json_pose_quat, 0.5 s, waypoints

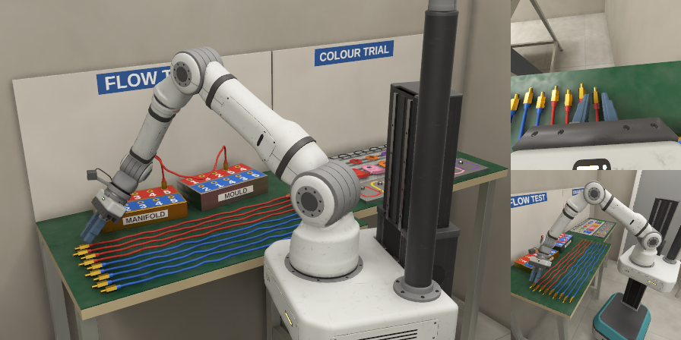R 562 -421 835, 64 18 -74, 27 -96 0, 21. Base. Camera 451 1033 1532, -22 -91 -35, -97 24 -2
{"arm": {"position": [0.562, -0.421, 0.835], "rotation": [0.050, -0.925, -0.127, -0.355], "gripper": 0.021}, "base": [0.000, 0.000, 0.000]}

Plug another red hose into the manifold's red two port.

{"arm": {"position": [0.565, -0.419, 0.815], "rotation": [0.049, -0.925, -0.127, -0.355]}}
